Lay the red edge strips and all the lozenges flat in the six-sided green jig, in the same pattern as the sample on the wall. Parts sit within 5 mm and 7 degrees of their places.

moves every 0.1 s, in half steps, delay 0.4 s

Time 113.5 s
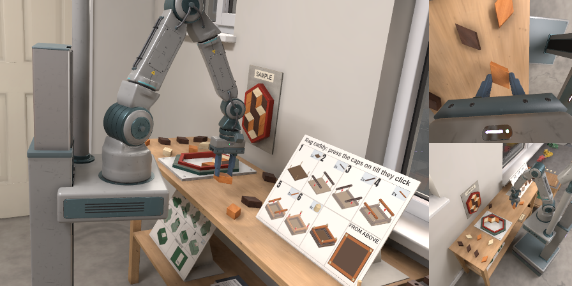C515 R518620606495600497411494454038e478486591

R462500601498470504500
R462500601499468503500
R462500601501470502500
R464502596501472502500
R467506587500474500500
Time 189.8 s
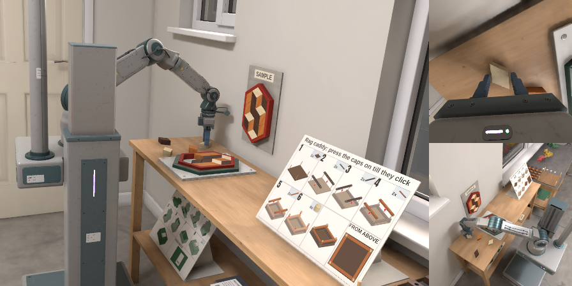C515 R501634749500600500517500401038e438531707

R500468500500498500500
R500440496500494500500
R498428485500480500500
R495442468500468500500
R495464452500462500500
R494482439500460500500
R493494432500460500500
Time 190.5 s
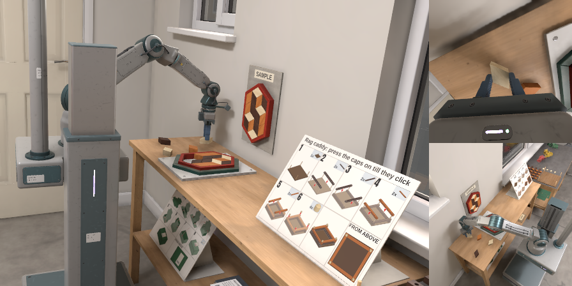C515 R501626748500600500520500402038e437528706

R493498430500460500500
R493498430500460500500
R493498430498460501500
R493500430499460498500
R493500430499460498500
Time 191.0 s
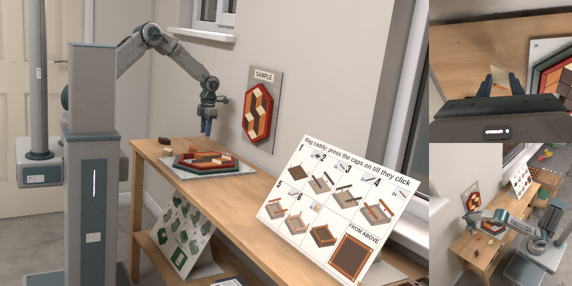C515 R500620734500600501552501415038e436515697

R493498430500460500500
R494498431498460501500
R494500431500460500500
R492500431500460500500
R493500430500460500500
